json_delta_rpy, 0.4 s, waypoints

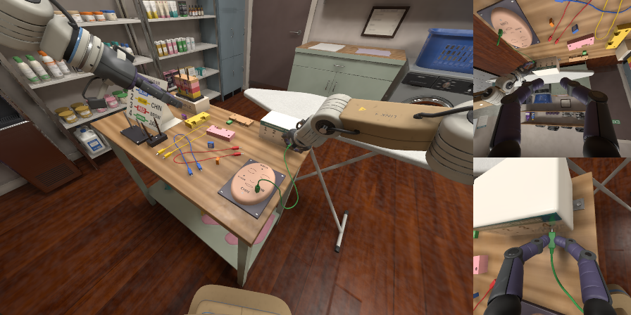R 653 -130 44, 67 3 -74, -44 -79 -43, 5, tips 0 -11 146, 0 10 146. L 468 222 293, 53 -49 -69, 67 74 0, 26, tips 0 21 146, 0 -22 147. Base. Camera 113 14 461, 72 10 -69, 14 -99 0

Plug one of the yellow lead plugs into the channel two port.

{"right": {"position": {"x": 7.2, "y": -4.4, "z": -0.3}, "rotation": {"roll": 0.0, "pitch": -0.1, "yaw": -0.2}, "grip": 0.00, "thumb": {"thumb_x": 0.0, "thumb_y": 27.6, "thumb_z": -15.9}, "index": {"index_x": 0.0, "index_y": -39.9, "index_z": -27.9}}, "left": {"thumb": {"thumb_x": 0.0, "thumb_y": 0.1, "thumb_z": 0.0}, "index": {"index_x": 0.0, "index_y": 0.1, "index_z": 0.1}}, "base": {"forward": 0.0, "left": -0.2, "turn_left": 0.0}}
